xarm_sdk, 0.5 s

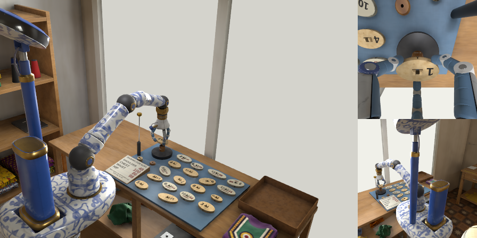R 666 68 964, 1 -1 -100, 50 87 0, 61, tips 0 -38 146, 34 19 146, -34 19 147. Base. Camera -672 -1130 1960, 70 57 -43, 64 -77 4
arm.set_servo_cartesian([666.1, 68.2, 963.7, -179.9, 0.6, 149.9])
arm.set_gripper_position(365)
arm.move_thumb(0.0, -38.2, 146.5)
arm.move_index(33.6, 18.7, 146.3)
arm.move_middle(-34.0, 18.7, 146.6)
base.move(0.0, 0.0, 0.0)

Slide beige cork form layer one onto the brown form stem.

arm.set_servo_cartesian([665.5, 69.4, 948.2, -180.0, 0.7, 149.9])
arm.set_gripper_position(277)
arm.move_thumb(0.0, -34.5, 145.7)
arm.move_index(26.5, 15.4, 144.8)
arm.move_middle(-26.9, 15.3, 144.9)
base.move(-0.1, 0.1, 0.0)
